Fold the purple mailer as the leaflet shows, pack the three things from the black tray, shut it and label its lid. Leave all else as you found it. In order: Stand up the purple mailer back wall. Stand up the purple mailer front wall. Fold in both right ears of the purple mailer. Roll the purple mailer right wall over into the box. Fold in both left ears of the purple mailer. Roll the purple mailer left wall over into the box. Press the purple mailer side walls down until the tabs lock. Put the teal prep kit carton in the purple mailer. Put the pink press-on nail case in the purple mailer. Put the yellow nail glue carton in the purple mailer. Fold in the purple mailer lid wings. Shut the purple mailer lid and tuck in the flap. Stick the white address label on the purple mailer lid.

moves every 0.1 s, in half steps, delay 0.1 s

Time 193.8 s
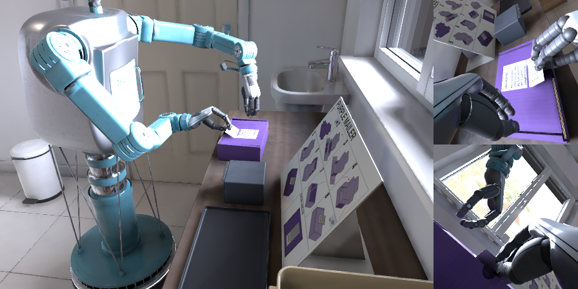C527 R505627526584550479549413488000t515541623i521552624m504552625e434610470 L525621547493598518466481592008t516465625i521441625m504441626e482563620

L474500505478482499500t500507500i500493500m500493500
L473502502478482499500t500502500i500499500m500499500
L474504498480482500500t500507500i500494500m500494500
L475506496481482498500t500501500i500499500m500499500
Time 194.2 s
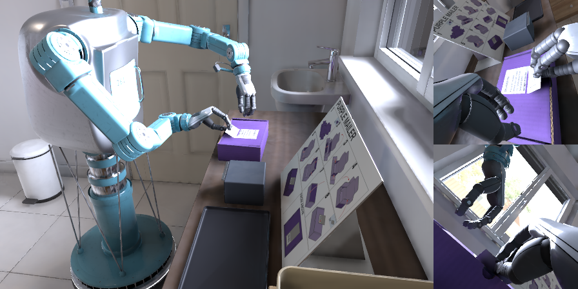C527 R505627526584550479549413488000t515541623i521552624m504552625e434610470 L520621547493600504455494589019t515470625i521436625m504436626e477565628

L476508492481482498500t500506500i500494500m500494500
L476506489478482499500t500501500i500499500m500499500
L478506486478482499500t500506500i500494500m500494500
L481508485478482499500t500501500i500499500m500499500
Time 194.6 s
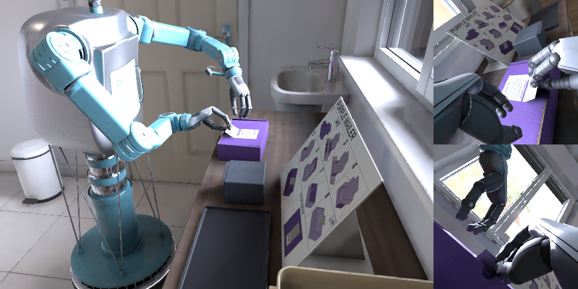C527 R505627526584550479549413488000t515541623i521552624m504552625e434610470 L515622545495599488444507582028t515474625i521432625m504432626e472569635

L482508481480482500500t500506500i500494500m500494500
L484510478481482498500t500510500i500490500m500490500
L487516475486486499500t500516500i500485500m500485500
L489526474491494498500t500500499i500501500m500501500
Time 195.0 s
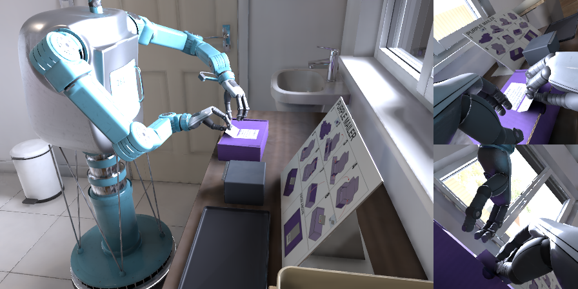C527 R505627526584550479549413488000t515541623i521552624m504552625e434610470 L512624540498596473433519572040t515480625i521426625m504425626e467574637

L496534479t500501500i500501500m500501500e500522487
Re507496498 L500538487498502499500t500501500i500499500m500499500e501516488
L502532494500504497500t500510500i500490500m500490500e500510493
L504524498501504496500t499513499i500488500m500488500
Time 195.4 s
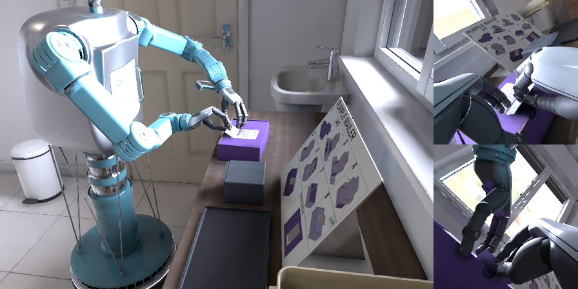C527 R505627526584550479549413488000t515541623i521552624m504552625e435610469 L510630536500595469432522570051t516487625i521421625m504421626e467579634

R502500501 L502522501t499512499m500484501
Lt500504500m499482502
Lm499482502
Lt500497500m499484502
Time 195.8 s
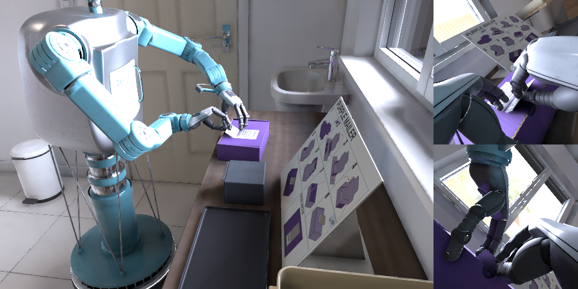C527 R505627526584550479548413488000t514541623i521552624m504552625e435610470 L511631536503595468434525570072t515500624i521410626m505416623e466580635

Rt500508497i499495498m501497499 Lm499488502
Rt500503499i500498499m500499499 Lt500499500
Rt500499500i500501500m500501500 Lm499498502
Rt500499500i500502500 Lm499501502
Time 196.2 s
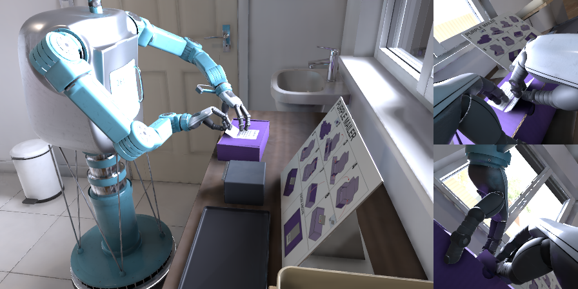C527 R505627526584550479549413488000t514540623i521552624m504552625e435610470 L511631536503595468434526571077t515497624i521410626m504401624e466580634

Rt500498500i500502500m500502500 Lm499504502
Rt500498500i500503500m500503500 Lm499505502
Rt500496500i500504500m500504500 Lm499506501
Rt500496500 Lm499508501
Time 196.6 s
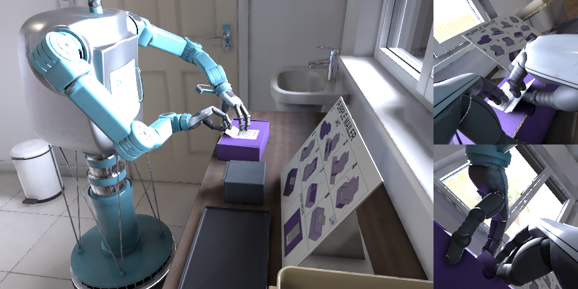C527 R505627526584550479549413488001t514538623i521554624m504554625e435610470 L511631536503595468434526570076t515497624i521410626m504401626e466580634

Lm499509501
Rt500497500 L499514502504500505500m500510501
Lm500511501
Lm500512500
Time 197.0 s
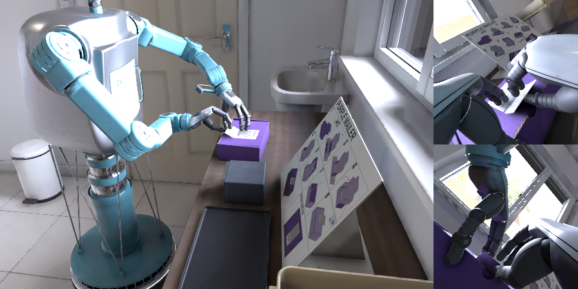C527 R505627526584550479548413488007t514536623i521557624m504557625e435610470 L511631535503595468434526570076t515497624i521410626m504403626e466580634

Lm499513500
Lm499514500
L495514504m499514500
Lm500515500
R497502500 Lm500516499
R492500501
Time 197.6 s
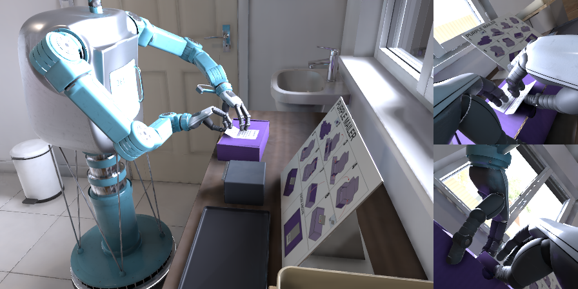C527 R505627526584550479549413488007t514536623i521557624m504557625e435610470 L511631535503594467434526571074t515497624i521410626m504406625e467580634

R488500503t500497501 Lm500515499
R486500505
R484500505 Lm499512500
R480498507t498497501 Lt499497500
